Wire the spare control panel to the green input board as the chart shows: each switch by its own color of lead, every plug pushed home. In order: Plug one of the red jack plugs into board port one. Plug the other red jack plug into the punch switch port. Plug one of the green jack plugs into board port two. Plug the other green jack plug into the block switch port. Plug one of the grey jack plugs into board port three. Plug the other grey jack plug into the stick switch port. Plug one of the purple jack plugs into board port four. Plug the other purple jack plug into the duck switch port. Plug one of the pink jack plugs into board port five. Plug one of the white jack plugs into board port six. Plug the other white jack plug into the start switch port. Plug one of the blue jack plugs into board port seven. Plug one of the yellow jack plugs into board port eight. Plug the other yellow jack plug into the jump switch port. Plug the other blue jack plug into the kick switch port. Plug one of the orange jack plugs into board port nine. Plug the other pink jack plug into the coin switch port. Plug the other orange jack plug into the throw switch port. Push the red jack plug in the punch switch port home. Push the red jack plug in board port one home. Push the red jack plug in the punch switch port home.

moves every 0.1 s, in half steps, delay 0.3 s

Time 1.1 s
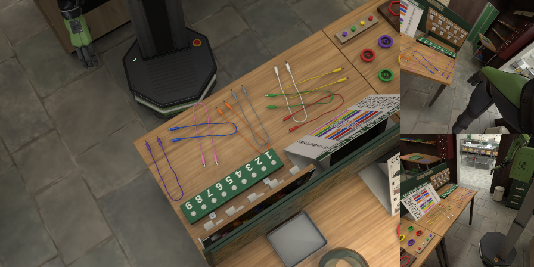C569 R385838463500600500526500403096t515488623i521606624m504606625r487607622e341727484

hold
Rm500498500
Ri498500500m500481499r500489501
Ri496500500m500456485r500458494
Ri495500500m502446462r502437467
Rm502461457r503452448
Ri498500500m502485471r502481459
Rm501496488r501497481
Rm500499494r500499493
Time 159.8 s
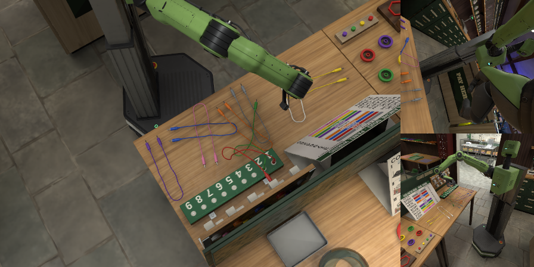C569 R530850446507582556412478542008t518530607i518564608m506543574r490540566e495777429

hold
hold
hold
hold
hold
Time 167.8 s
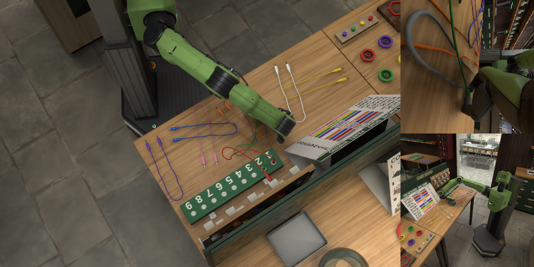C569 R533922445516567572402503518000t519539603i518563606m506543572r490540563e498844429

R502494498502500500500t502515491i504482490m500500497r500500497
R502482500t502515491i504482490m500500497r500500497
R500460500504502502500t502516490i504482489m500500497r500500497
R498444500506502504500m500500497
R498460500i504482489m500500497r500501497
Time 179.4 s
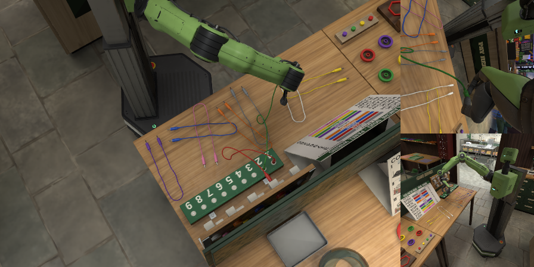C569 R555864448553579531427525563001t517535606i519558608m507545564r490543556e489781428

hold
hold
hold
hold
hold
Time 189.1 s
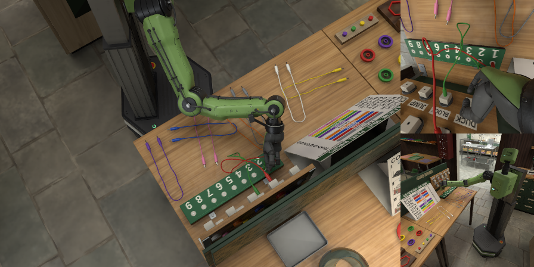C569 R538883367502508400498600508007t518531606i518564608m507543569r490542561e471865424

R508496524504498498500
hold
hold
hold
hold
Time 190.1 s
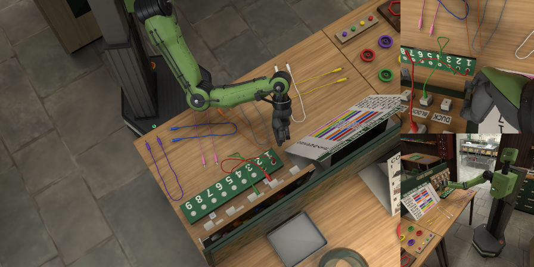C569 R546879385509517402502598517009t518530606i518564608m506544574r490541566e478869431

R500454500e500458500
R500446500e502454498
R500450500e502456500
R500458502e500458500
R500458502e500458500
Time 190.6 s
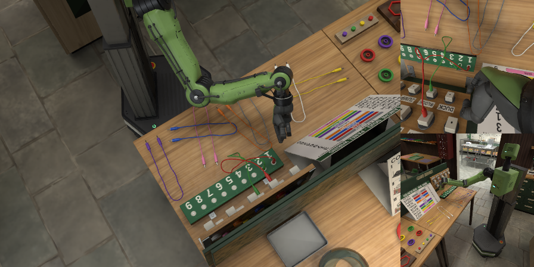C569 R546869385509517402502598517009t518530606i518564608m506544574r490541566e478861431

R500458500e498458500
R500458500e498458500
R500458500e498458500
R500454500e500458500
R500456500e500458500
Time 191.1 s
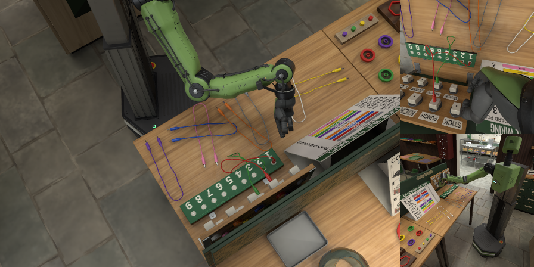C569 R546857385509517402502598517009t518530606i518564608m506544574r490541566e479849431

R500460500e498460500
R498460500e498460500
R498460502e498460500
R500458500e500458500
R500458500e500458500
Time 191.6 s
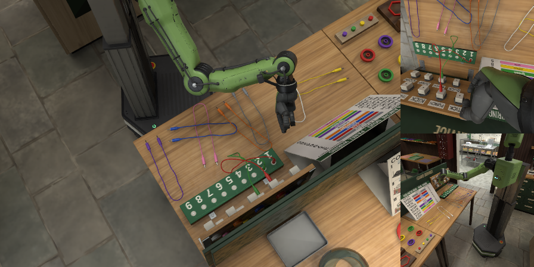C569 R546845385509517402502598517009t518530606i518564608m506544574r490541566e479836430

R500458500e500458500
R500456502e500458500
R500458500e500458500
R500456500e500458500
R500458500e500458500
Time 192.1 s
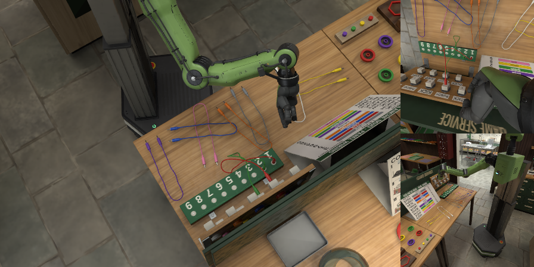C569 R546835385509517402502598517009t518530606i518564608m506544574r490541566e479827430

R500458500e498458500
R500462502e498460500
R498468502e496462500
R500476500e496470500
R500486500e498482500
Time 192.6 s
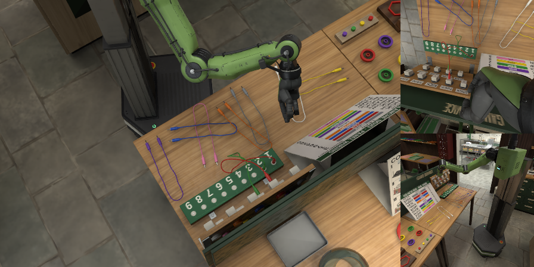C569 R546823385509517402502598517009t518530606i518564608m506544574r490541566e478813431

hold
hold
hold
hold
hold
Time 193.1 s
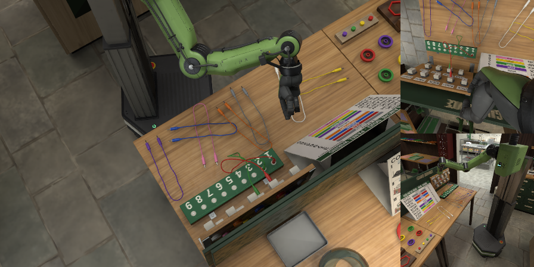C569 R546819385509517402502598517009t518530606i518564608m506544574r490541566e478809431

B507500493
B519500481
R504502500 B534499466
R510506497 B546498454
B555497445
B559497442
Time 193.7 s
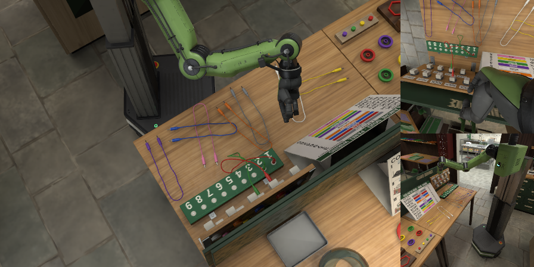C569 R545819381506517402503598517009t518530606i518564608m506544574r490541566e479809430

R498500498 B560497441
B557497443
B550498450
B539498462
B525499475
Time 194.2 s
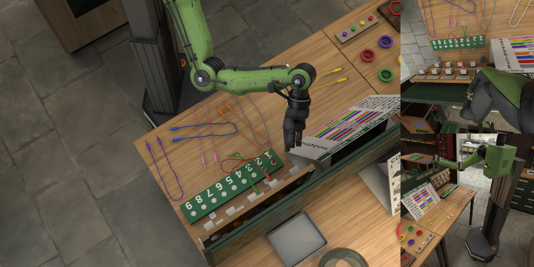C569 R542820357485517403506599516009t518530606i518564608m506544574r490541566e486809419

R494496504 B510500490
R494494506
hold
hold
hold
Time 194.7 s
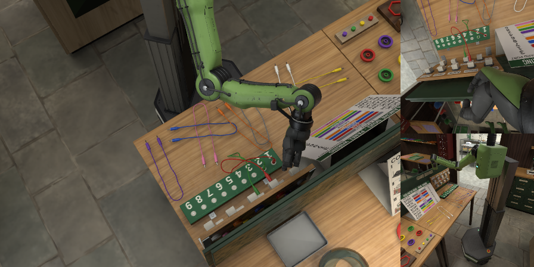C569 R540820345475517405508598516009t518530606i518564608m506544574r490541566e490809412

hold
hold
hold
hold
hold
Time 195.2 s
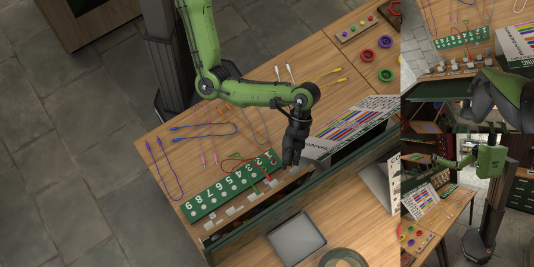C569 R539820346475517405508598516009t518530606i518564608m506544574r490541566e490809412

R493532541505520490500
R485562579509540479500
R478572594506550474500
R471566586502552474500
R471564576498548472500
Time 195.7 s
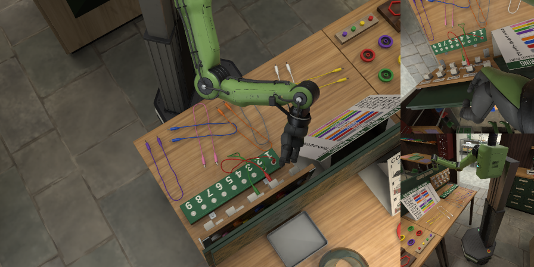C569 R537824352467521408515597517009t518530606i518564608m506544574r490541566e490810413

R474560568494546468500
R478560566492546466500
R480558563494548466500
R482560561494550468500
R484560559496554470500
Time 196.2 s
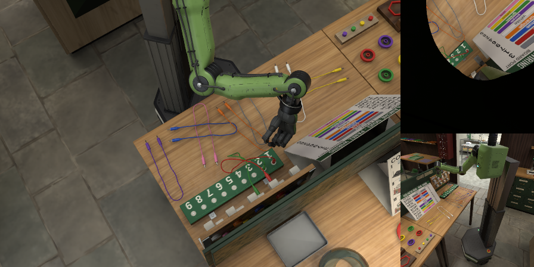C569 R529842374438533429545589502009t518530606i518564608m506544574r490541566e485820422

R486564559498556474500
R484568559498558476500
R484570559497558478500
R482570559497558482500
R480572561497560486500
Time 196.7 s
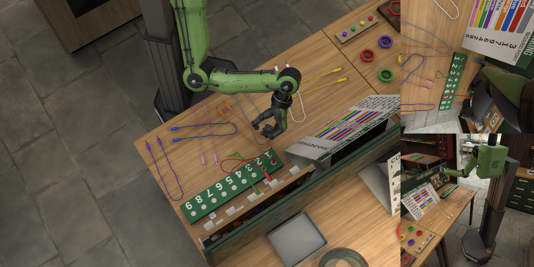C569 R524861393421550466560573468009t518530606i518564608m506544574r490541566e479828431

R480572561495562488500
R484568559493560490500
R486566559493560492500
R488562557492560495500
R492558557490562497500
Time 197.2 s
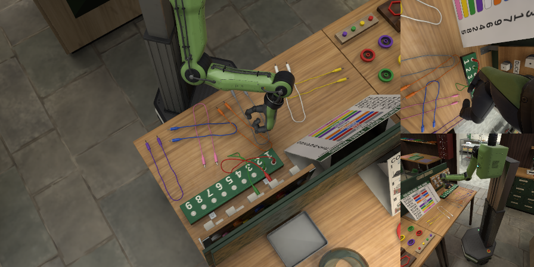C569 R518880410421560508542564435009t518530606i518564608m506544574r490541566e476834440

R495554554486562497500
R499552552484560499500
R503550552484558499500
R507546552482558497500
R509542554478558493500
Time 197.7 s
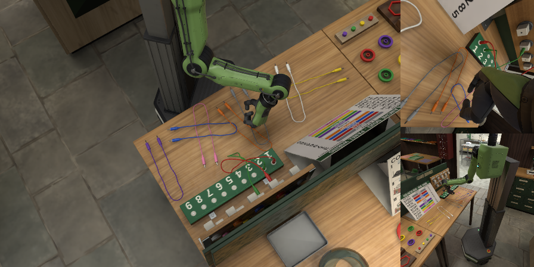C569 R517894425435565540505556417009t518530606i518564608m506544574r490541566e477837448

R508540558478558493500
R504536564478556493500
R502532568480558495500
R499524572480558499500
R493520575482558503500
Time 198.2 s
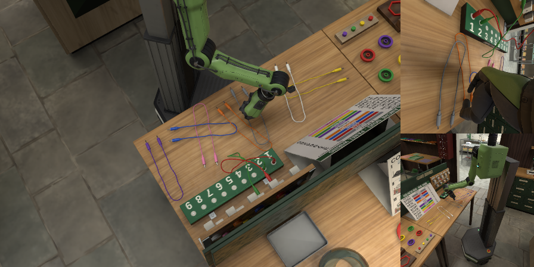C569 R520908442467577555457540419009t518530606i518564608m506544574r490541566e479841459

R489514571482552507500
R488508561486544507500
R492504537492526505500
R499502514496510502500
R500500502
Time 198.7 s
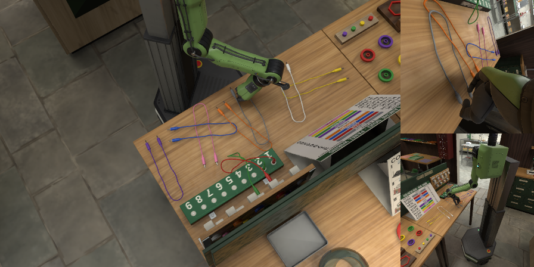C569 R520913459490585552424527441009t518530606i518564608m506544574r490541566e477843470

hold
hold
R502518496507496514500
R505532492514494529500
R509530489514498535500
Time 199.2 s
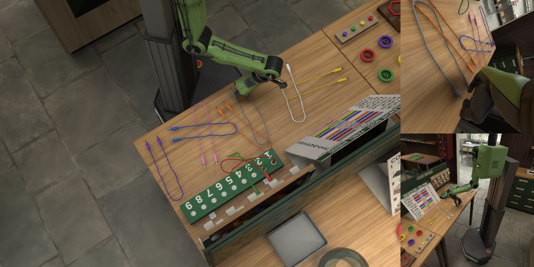C569 R519913462493586551419525447009t518530606i518564608m506544574r490541566e476843473

R507520492512502533500
R502506496512504533500
R496496500510504531500
R494492500508504524500
R494496500503502512500
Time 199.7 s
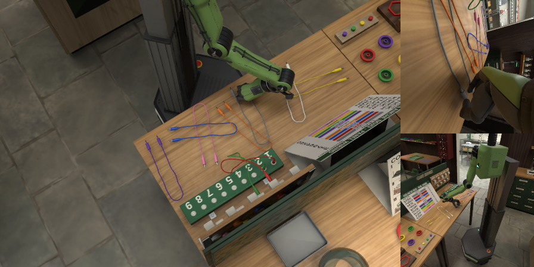C569 R520919461471575560415509448009t518530606i518564608m506544574r490541566e494841468

R496508500
R496520500
R498524500500500498500
R500522500498500496500
R502514500
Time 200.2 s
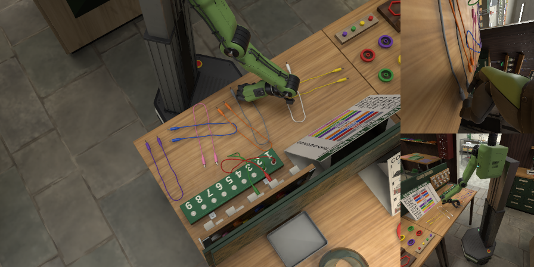C569 R518919461463567564413499450009t518530606i518564608m506544574r490541566e510834463

hold
R500506500500500498500
hold
Rt501500501i500499501
hold
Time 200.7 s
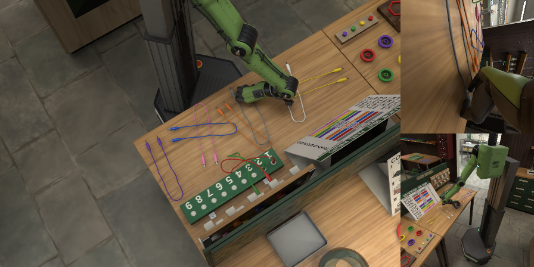C569 R518922461464568564413500451009t517530606i518565607m506544574r490541566e514832462

hold
Rt501504501i501495501
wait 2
Rt501502500i501495500
Ri501495500
Rt501499500
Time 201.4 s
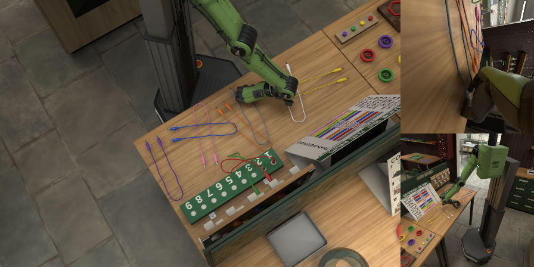C569 R518922461464568564413500451005t517533606i518563608m506544574r490541566e514832462

Rt501497500i501495500
R504506502i501495500
R504504502i501495500
Rt501503499i501496498
Rt501512495i502489494m500500498r500500498
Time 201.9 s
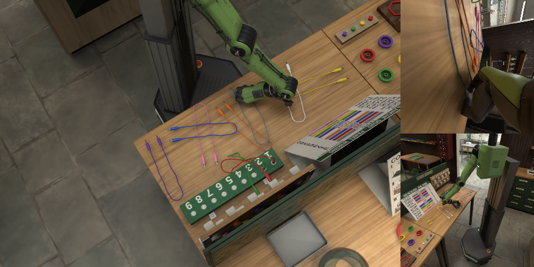C569 R518922461464568564413500451004t517533606i518562608m506544574r490541566e514832462

R504502504t502518491i504483490m500500497r500500497
R502494502t502517491i503484491m500500497
R500484502500500502500i504483490m500500497r500500497
R498466500505500512500i503484490m500500497r500500497
R500450500512500523500t501512493i502488493m500500497
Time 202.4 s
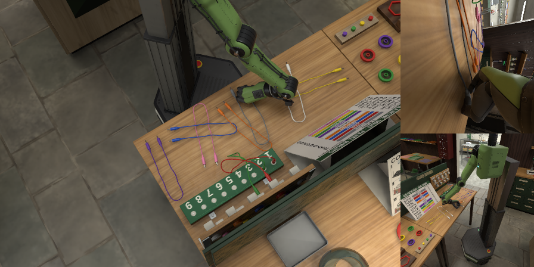C569 R518922461464568564413500451001t518536605i518559606m506544572r490541564e513833462

R504454500512502523500t500507496i501492496m500500497r500501497
R504476500505502514500t501508495i502491495m500500497
R500492500t501507496i502492496m500500497r500501497
R496498500m500500497
R496500500502500500500t500507496m500501498r500501498
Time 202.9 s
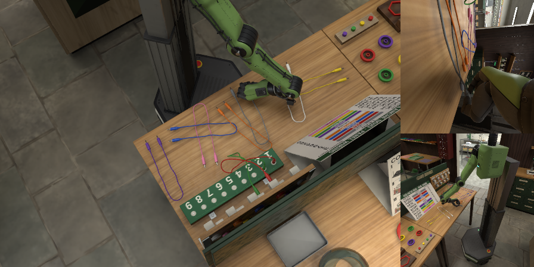C569 R518913461457560567413493451000t518536606i518559607m506544567r490541560e516831461

Rt500508496i501491496
R502500500500500500500
hold
hold
hold
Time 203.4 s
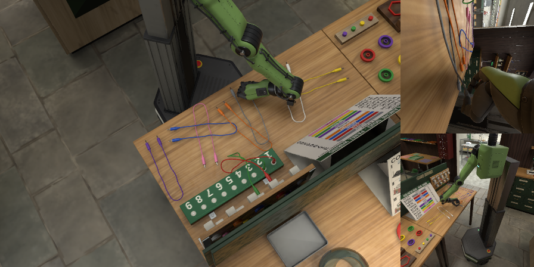C569 R518912461456558568413491451000t518536606i519559608m506545563r490543556e518829460

R528508492499496480500
R557514484498492462500
R567508484495488452500t501510495i501490494
R565502486495488448500t501509495m500500499
R557494488495486448500t501511494i502489494
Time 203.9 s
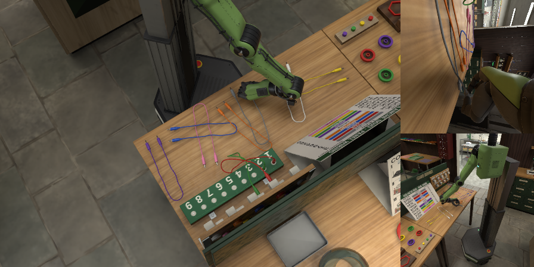C569 R520913460458561567414496450000t518536606i519559608m506545563r490543556e515831461

R553486489493484446500t502513492i503487492
R543482489490482445500t501511494i502489494r500501499
R534480492490480445500t501513492i502487492
R524480492488478445500t501515491i503486491
R512482493486480445500t502516490i501484489
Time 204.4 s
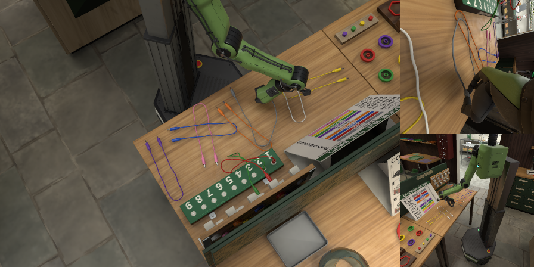C569 R538913455483579559427530439001t518536606i519558608m506545562r490543556e500839465

R498484496484482445500t503518489i499483488r500500501
R484486497482484443500t504519488i503482487
R466484500482490445500i504482487
R450480503485498447500t503520486
R432468506491510448500
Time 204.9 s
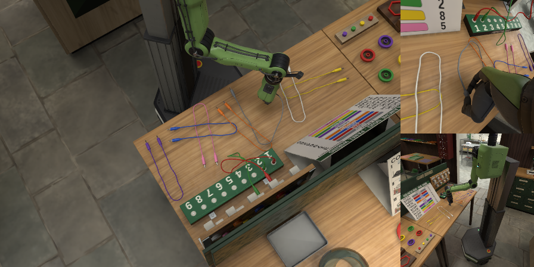C569 R544908453515586549462550423000t517536606i519558608m506545562r490544555e475843470

R418456507497520452500
R416442507507528457500
R420432503516534463500
R432426498520534471500
R445424493522530475500
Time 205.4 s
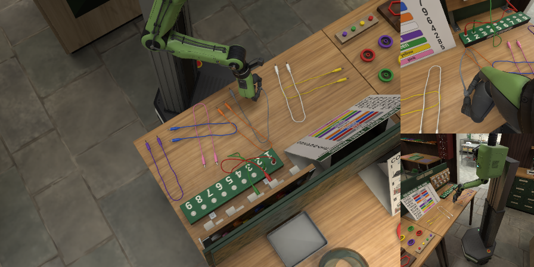C569 R531900453555575537484552416000t518536607i518558608m506545562r490544556e438835474

R459422489521518479500
R471422486521506481500
R485428485519490483500
R501438490515472487500
R512450499513458489500
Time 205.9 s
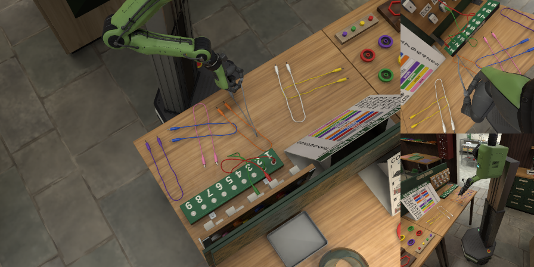C569 R514877452582549529481571432000t518536607i518558608m506545562r490544556e410807454

R516464507512452493500
R510480507506464498500
Rt502516489i503485490r500500499
R500498502500498498500t502514491i503488492
Rt501509494i502492495m500501499
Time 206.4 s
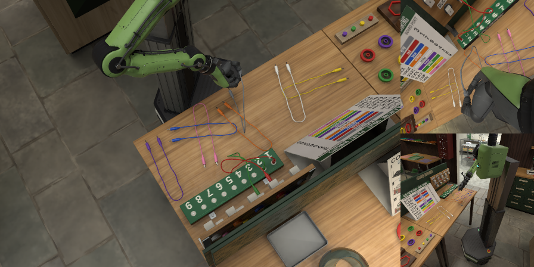C569 R514863452574537557506580440000t518536607i518558608m506545562r490544556e420786420

Rm500501500
Ri500492495
Rt501509495
R500500500
hold
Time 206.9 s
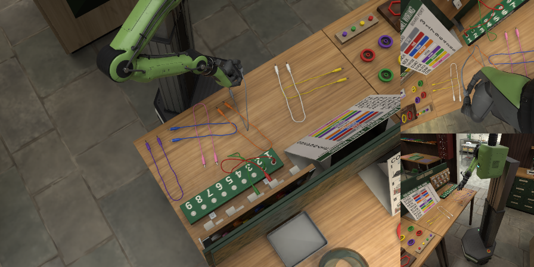C569 R514862453570535562510581442001t518536606i520558608m506545562r490544555e423783416

R498502502
R500510500e500510500
R500522500e500520500
R500532500e502534498
R500544502e496542504
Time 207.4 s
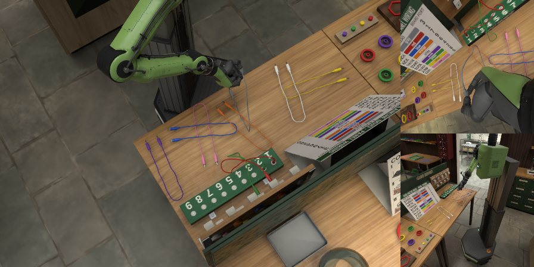C569 R514863453570535561510581442001t518536606i518558608m506546562r490544555e423784416

R500552502e493550508
R502556502e493550508
R504554502e496548504
R504550502e500544500
R504550504e500544500
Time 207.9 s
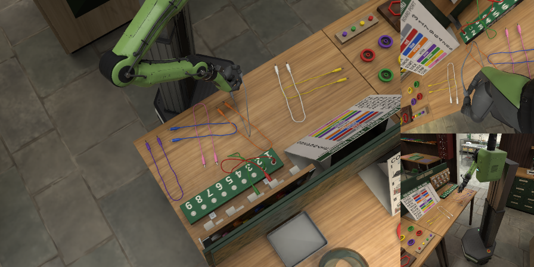C569 R514872453571535561511580442001t518536606i518558608m506546562r490544555e422793417

R504550504e500544500
R504548504e500544500
R504550504e500544500
R504552504e498546502
R504552504e498546502
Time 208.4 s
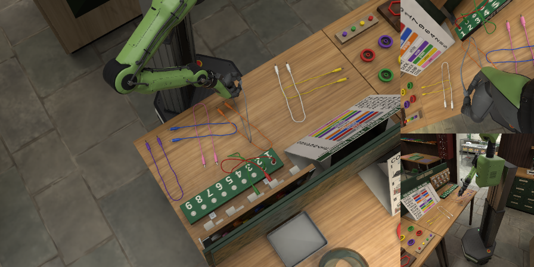C569 R514885452571535561511580441001t518536606i518558608m506546562r490544555e422805418

R504550504e502544498
R504550504e500544500
R504548504e502544498
R504544504e504542496
R504536504e509536489
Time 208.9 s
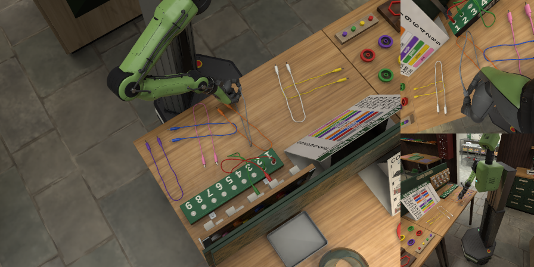C569 R514897452571535561511580441001t518536606i518558608m506546562r490544555e422818418

R502524502e507524492
hold
hold
hold
hold
